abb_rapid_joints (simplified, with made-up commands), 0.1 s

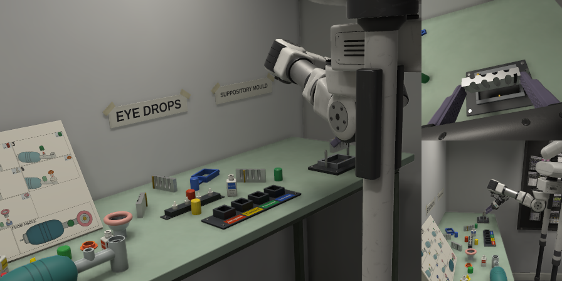R joints 21 106 110 105 118 96 -127, 585 -456 94, 75 2 -66, 2 -100 -1, 89. Torso joints 657. Base. Camera -300 870 485, 73 -64 -23, -67 -74 -8
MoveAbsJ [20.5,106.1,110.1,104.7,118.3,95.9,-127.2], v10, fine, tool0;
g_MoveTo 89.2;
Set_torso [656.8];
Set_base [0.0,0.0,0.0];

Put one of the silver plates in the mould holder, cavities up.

MoveAbsJ [20.7,105.5,110.7,104.6,118.9,95.6,-127.5], v80, fine, tool0;
g_MoveTo 78.0;
Set_base [-0.1,0.0,0.0];
